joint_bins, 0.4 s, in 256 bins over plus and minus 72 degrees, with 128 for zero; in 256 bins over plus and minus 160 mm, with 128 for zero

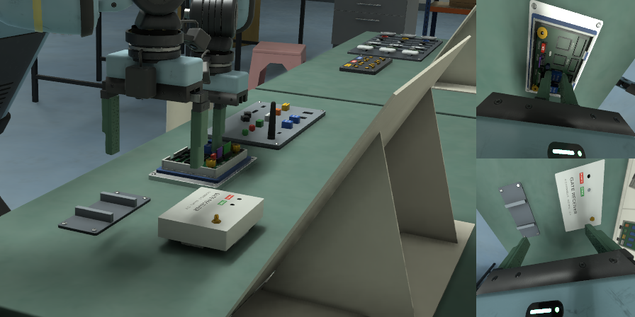R joints 133 39 -96 78 -83 92 -54, 610 -268 114, 1 0 -100, 100 5 1, 109. L joints 131 13 -103 84 -81 80 -18, 541 22 42, 0 -1 -100, -100 -5 0, 18. Torso joints 326. Base. Camera 1104 -1095 412, -39 87 -30, 90 43 5

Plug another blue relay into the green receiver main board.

128 128 128 128 128 128 128 254 128 128 128 128 128 128 128 0 128 128 128 128
